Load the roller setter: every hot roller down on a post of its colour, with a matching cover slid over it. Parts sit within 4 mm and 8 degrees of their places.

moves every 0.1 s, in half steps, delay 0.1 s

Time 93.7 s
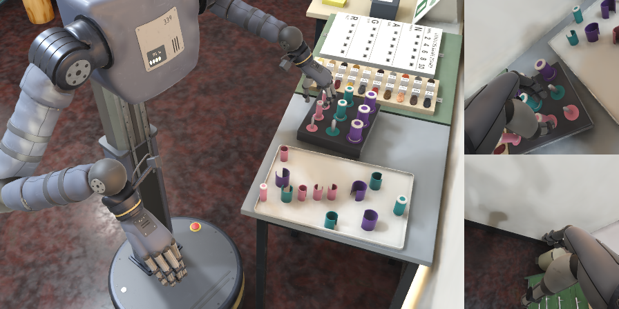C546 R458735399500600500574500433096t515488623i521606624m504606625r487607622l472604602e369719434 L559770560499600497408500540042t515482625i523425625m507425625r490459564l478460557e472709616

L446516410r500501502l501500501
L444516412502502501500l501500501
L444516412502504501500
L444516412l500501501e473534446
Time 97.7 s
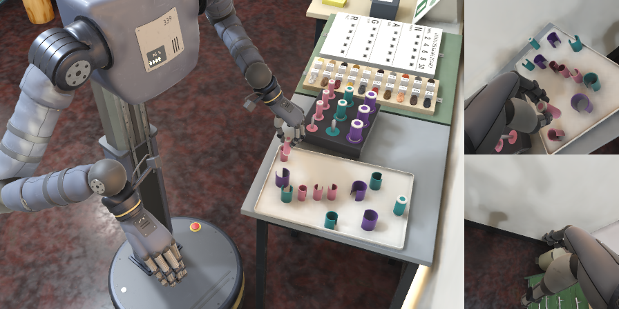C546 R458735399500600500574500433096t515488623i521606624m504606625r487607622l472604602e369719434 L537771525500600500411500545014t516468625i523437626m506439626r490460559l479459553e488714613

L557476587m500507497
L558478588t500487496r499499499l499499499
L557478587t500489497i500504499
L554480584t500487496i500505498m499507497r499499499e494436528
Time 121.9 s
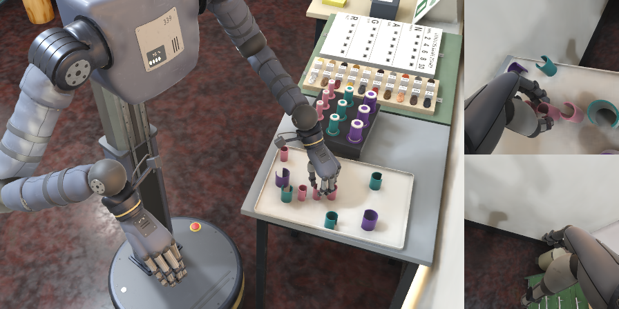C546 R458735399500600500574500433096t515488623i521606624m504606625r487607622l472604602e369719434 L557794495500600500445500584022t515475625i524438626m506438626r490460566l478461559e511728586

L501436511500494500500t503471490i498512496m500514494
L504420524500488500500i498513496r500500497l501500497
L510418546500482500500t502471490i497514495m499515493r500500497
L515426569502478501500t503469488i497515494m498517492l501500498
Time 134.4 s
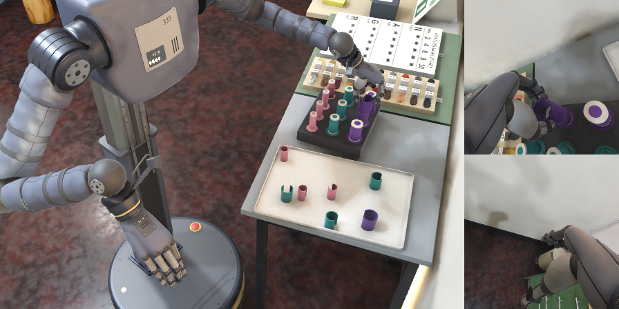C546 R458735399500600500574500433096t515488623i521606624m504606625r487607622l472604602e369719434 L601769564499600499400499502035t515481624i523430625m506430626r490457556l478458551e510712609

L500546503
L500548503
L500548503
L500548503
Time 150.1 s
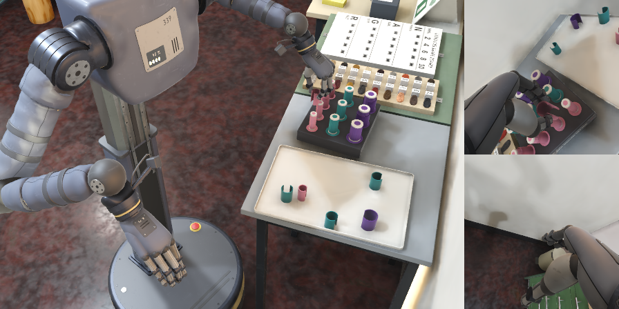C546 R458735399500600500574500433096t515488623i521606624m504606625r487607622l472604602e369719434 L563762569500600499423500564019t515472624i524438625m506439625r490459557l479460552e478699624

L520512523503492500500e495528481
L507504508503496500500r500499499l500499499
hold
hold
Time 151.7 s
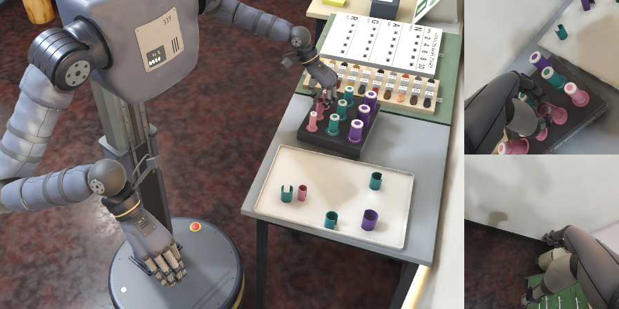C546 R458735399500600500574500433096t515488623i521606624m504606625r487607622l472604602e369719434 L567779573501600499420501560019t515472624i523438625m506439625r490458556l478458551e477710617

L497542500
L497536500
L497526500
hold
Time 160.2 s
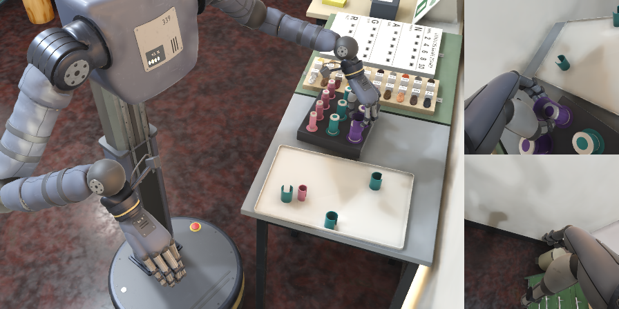C546 R458735399500600500574500433096t515488623i521606624m504606625r487607622l472604602e369719434 L593774547499600499438500578035t516480624i524430625m506430625r490457556l478458551e512715606

L499548502
L499546502
L496544502
L497538500
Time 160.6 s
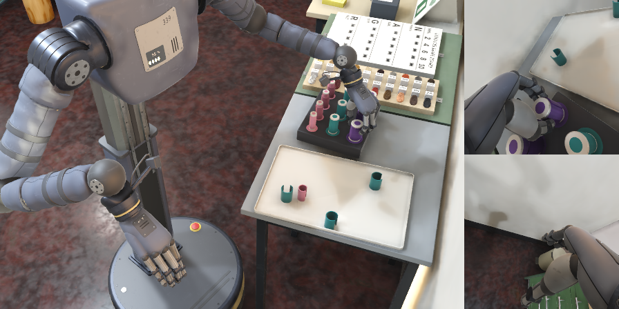C546 R458735399500600500574500433096t515488623i521606624m504606625r487607622l472604602e369719434 L592782547499600499438500578035t516480624i524430625m506430625r490457556l478458551e512718602

L499526502
hold
hold
hold
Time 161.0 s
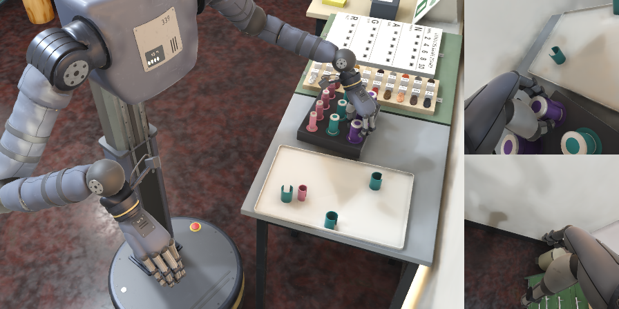C546 R458735399500600500574500433096t515488623i521606624m504606625r487607622l472604602e369719434 L593783546499600499438500578035t516480624i523430625m506430625r490457556l478458551e512718602

L498510503500502503500t501483497i499508499m500507498
L498502503500504503500t500499500i500500501m500501500
L499500502t500502500i500499500m500499500
L499498502t500503500i500498500m500498500
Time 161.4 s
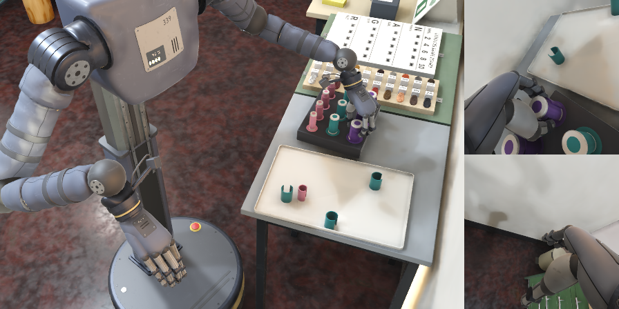C546 R458735399500600500574500433096t515488623i521606624m504606625r487607622l472604602e369719434 L593783547498600499439499579038t516482625i524429626m506429625r490457556l478458551e512717602

L499496502t500503500i500497500m500497500
L499490502t500506500i500492500m500492500r500501502l500501501
L500472500t500506500i500492500m500491500r500502504l501503503
L500454497500502500500t500503500r500501503l500501504
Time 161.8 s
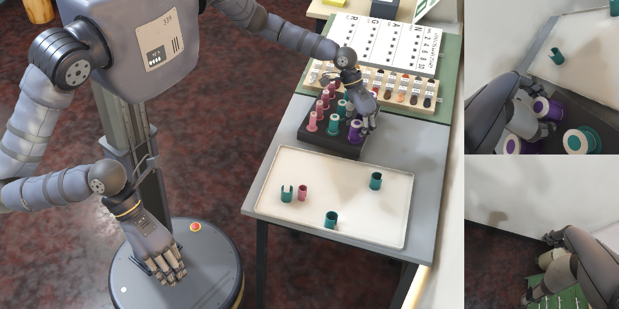C546 R458735399500600500574500433096t515488623i521606624m504606625r487607622l472604602e369719434 L592780547498600499439499579051t515488625i524421626m506421625r490458558l478460552e512716604

L504434485500510500500r500501506l500501503
L508428466500520500500i500499500l500499504
L516458434500530497500r500501505
L522502409501534498500r500500502
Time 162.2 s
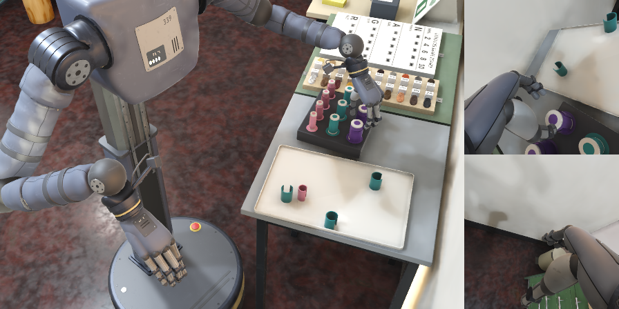C546 R458735399500600500574500433096t515488623i521606624m504606625r487607622l472604602e369719434 L594768542499600500448500585055t515488625i524419626m506418625r490460564l478460557e516713606

L525532398500536500500r500500502l500500501
L526544401498536499500
L522550403498536499500l500501501
L522548406500534497500l501501502
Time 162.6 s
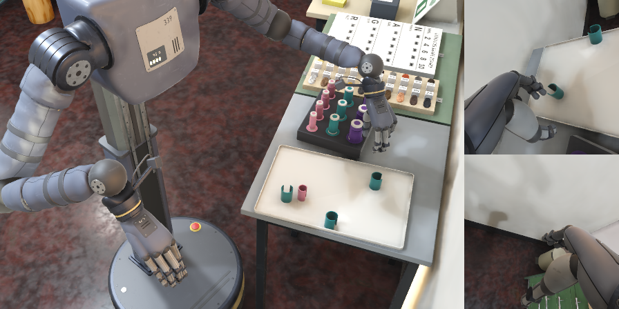C546 R458735399500600500574500433096t515488623i521606624m504606625r487607622l472604602e369719434 L599775521499600500473500596055t515488625i524419626m506418625r490460566l478460558e529716591

L518538421500530497500
L512526441500526497500
L506514469500516500500
hold
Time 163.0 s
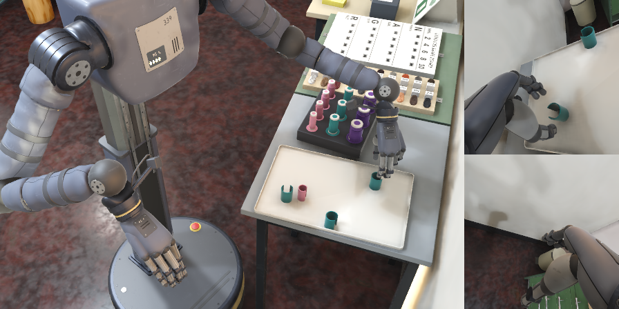C546 R458735399500600500574500433096t515488623i521606624m504606625r487607622l472604602e369719434 L602783505500600500494500600055t515488625i524419626m506418625r490460566l479461560e538718571

hold
hold
hold
hold
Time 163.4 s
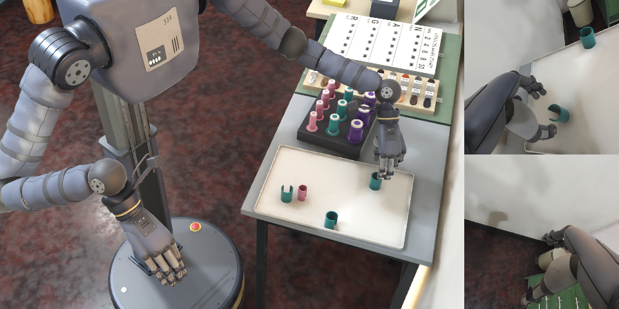C546 R458735399500600500574500433096t515488623i521606624m504606625r487607622l472604602e369719434 L602783505500600500494500600055t515488625i524419626m506418625r490460566l479461560e539717569

L500526500t500495500i500505500m500505500
L500550500
L498554499t499495500i500505500m500505500
L501542498t499496500i500506500m500505500
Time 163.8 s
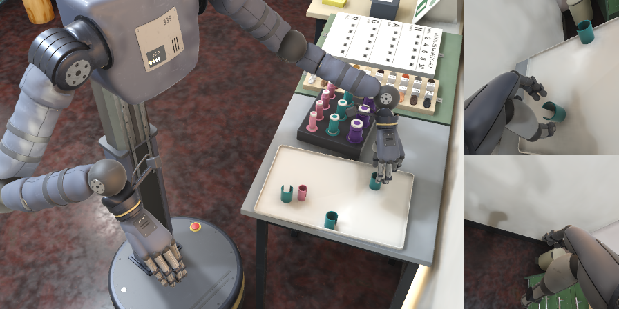C546 R458735399500600500574500433096t515488623i521606624m504606625r487607622l472604602e369719434 L602790505499600500494500600046t516484625i524423626m506422625r490460566l479461560e539718566

L500524500t500496500i500506500m500505500
Lt500496500i500506500m500505500
Lt500495500i500506500m500505500
Lt500495500i500506500m500505500
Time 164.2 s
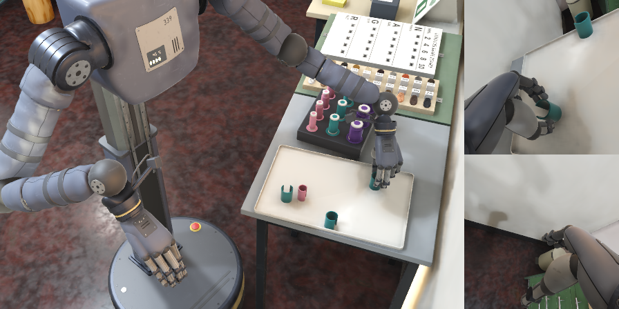C546 R458735399500600500574500433096t515488623i521606624m504606625r487607622l472604602e369719434 L602794505500600500494500600034t515479625i524431626m506429625r490460566l479461560e539719562

Lt500495500i500507500m500505500
Lt500500499i500501499m500505500
Lt501492498i499505498m500502499
L500498500t502479495i498510497m500506497r500500497l500500498
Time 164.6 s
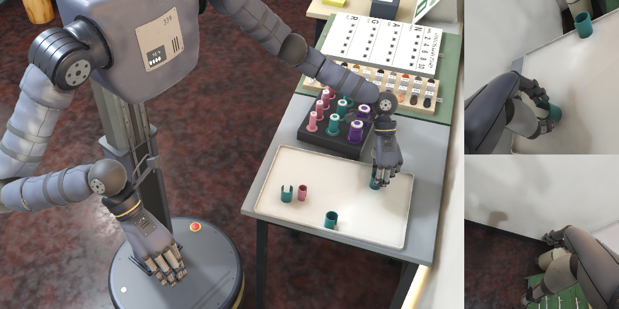C546 R458735399500600500574500433096t515488623i521606624m504606625r487607622l472604602e369719434 L602794505500600500494500600030t515479624i524434625m506433625r490460566l479461560e539719563

L500482500t503470491i498514496m500510495
L500460500m500511496r500500497l501500497
L500432503500494500500t503472491i498515495m500513495r500500497
L500412510500490500500i497516495r500500497l501500498
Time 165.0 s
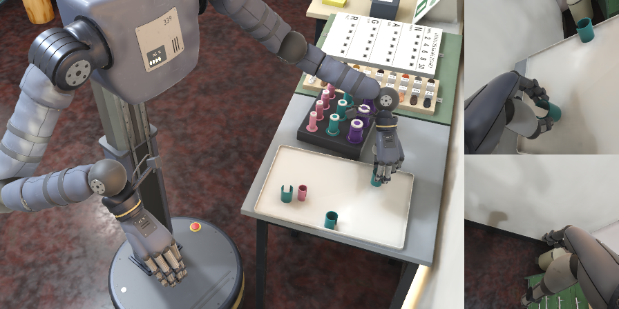C546 R458735399500600500574500433096t515488623i521606624m504606625r487607622l472604602e369719434 L602786505500600500493500600027t515476624i525434626m506432625r490460563l479461557e538718568

L496406532500486500500t503472491r500500497l500500498
L493412555500484500500t503469489i497517494m499514494r500500497l500500498
L490432578500484500500l500500498
L489454595499484502500r500499497l500499498
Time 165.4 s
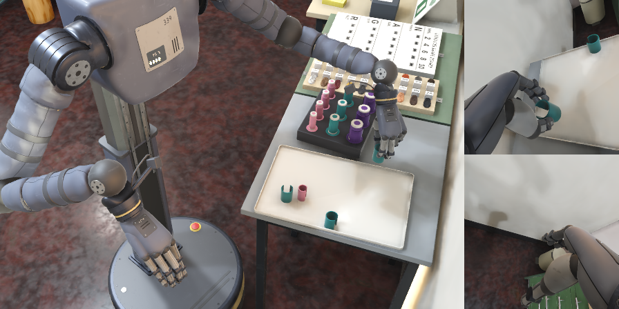C546 R458735399500600500574500433096t515488623i521606624m504606625r487607622l472604602e369719434 L601768516501600501482500598027t515475624i525435625m506433625r491460559l479460554e535714585

L488476607499484502500l500499498e461480583
L488488610499484502500e454482576
L488496610500484500500r499499499l500499498
L488500610500484500500
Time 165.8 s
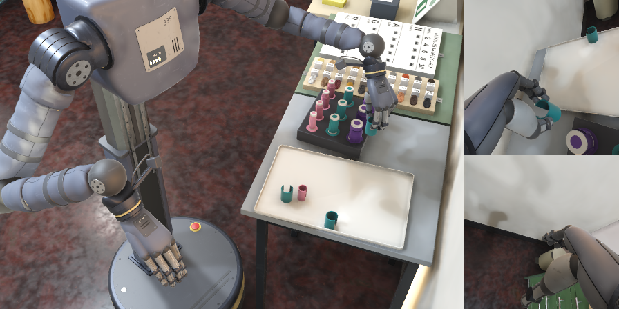C546 R458735399500600500574500433096t515488623i521606624m504606625r487607622l472604602e369719434 L599764539500600500470500595027t514475624i525435625m505433625r490459557l479459552e526710602

L487502611502484501500
L487502611502482501500r500499499
L487500611500482500500
L487502611500484500500
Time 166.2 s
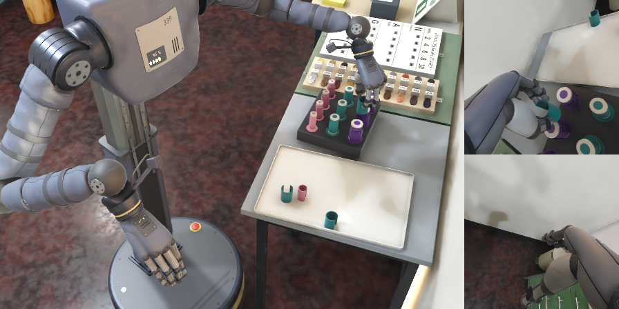C546 R458735399500600500574500433096t515488623i521606624m504606625r487607622l472604602e369719434 L596764563500600499458501591027t514475624i525435625m505433625r490458556l478459551e515706613

L488502610502484501500
L488502604502484501500
L490500588502486501500
L493500565502488501500
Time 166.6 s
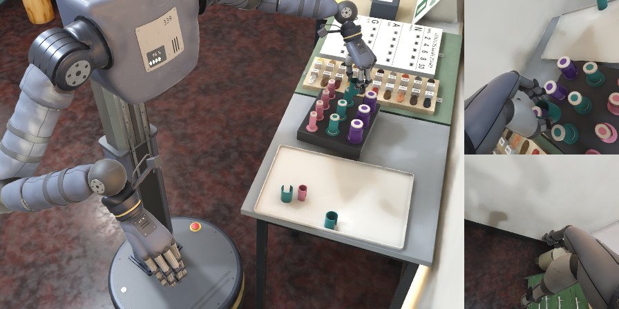C546 R458735399500600500574500433096t515488623i521606624m504606625r487607622l472604602e369719434 L594764583500600500448500586027t514475624i525435625m505433625r490458556l478459551e508705617

L496500535
hold
hold
hold
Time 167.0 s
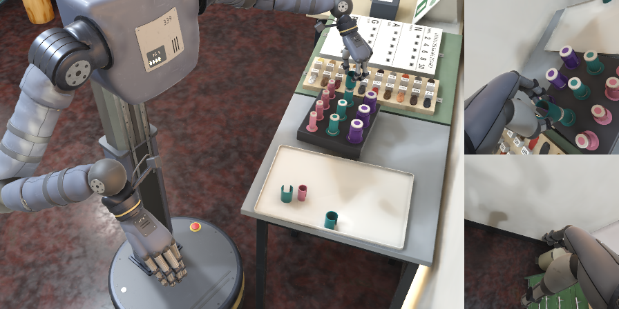C546 R458735399500600500574500433096t515488623i521606624m504606625r487607622l472604602e369719434 L593764590500600500445500584027t514475624i525435625m505433625r490458556l478459551e505704618

hold
L498508499
L498514499497500500500
L498516499
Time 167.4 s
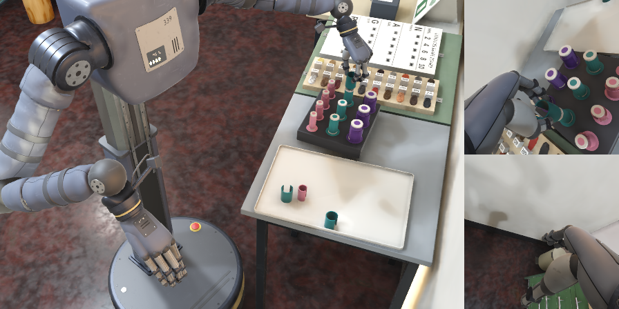C546 R458735399500600500574500433096t515488623i521606624m504606625r487607622l472604602e369719434 L593766590500600499445500584027t514475624i525435625m505433625r490458556l478459551e505705617

L500516497
L500522500
L500528500
L500536500
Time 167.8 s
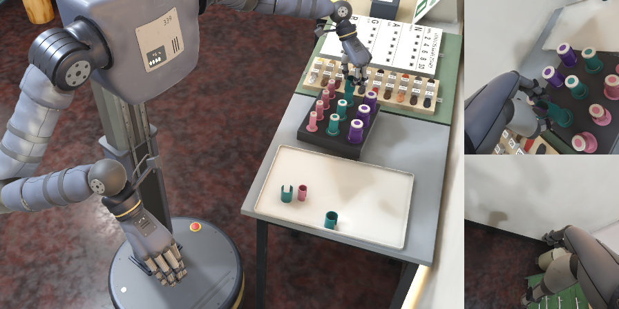C546 R458735399500600500574500433096t515488623i521606624m504606625r487607622l472604602e369719434 L593769589500600499445501584026t514475624i525435625m505433625r490458556l478459551e506706616

L500542500
L500544500
L502544501t505469489r500499500
L502544501
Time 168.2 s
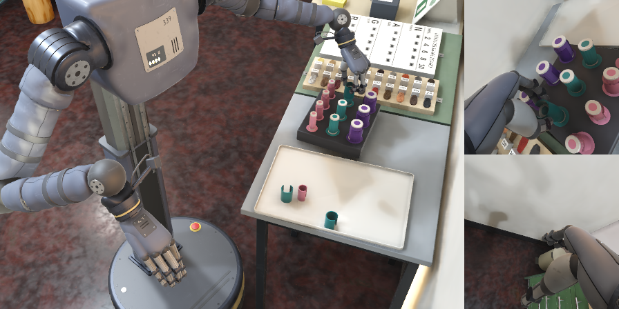C546 R458735399500600500574500433096t515488623i521606624m504606625r487607622l472604602e369719434 L593776589500600499445501584026t514475624i525435625m505433624r490458556l478459551e507709614

L499542502
L500538500
L500534500
L500522500
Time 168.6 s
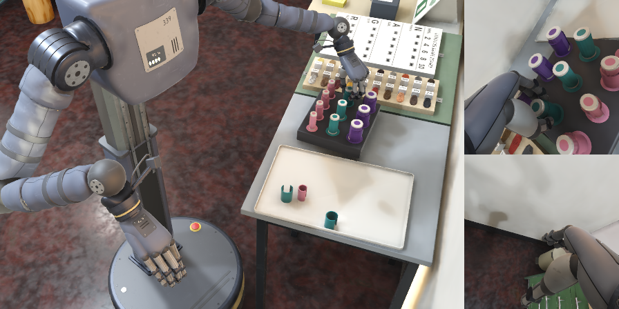C546 R458735399500600500574500433096t515488623i521606624m504606625r487607622l472604602e369719434 L593783589500600499445501584026t516476624i525435625m505434624r490457556l478459551e508712611

hold
L499518502
hold
L499516502t502476493i497512496m500509497
